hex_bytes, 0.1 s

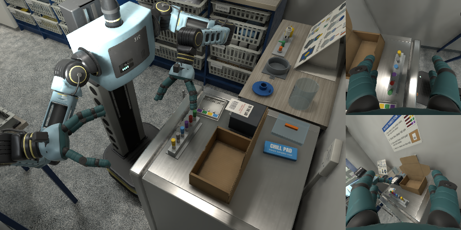R -194 491 353, 97 12 21, 14 42 -90, 112, tips 19 -66 131, 19 66 131, -19 66 131, -19 -66 131. L -20 653 614, -25 74 -62, -93 0 37, 112, tips 19 66 131, 19 -66 131, -19 -66 131, -19 66 131. Base. Camera 855, -4 76 64, 100 5 0

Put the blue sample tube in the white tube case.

8008008008008008000008008008008008008008008008008008008007A67CF8758008008000F380077F800800880800800880800800780800800800800
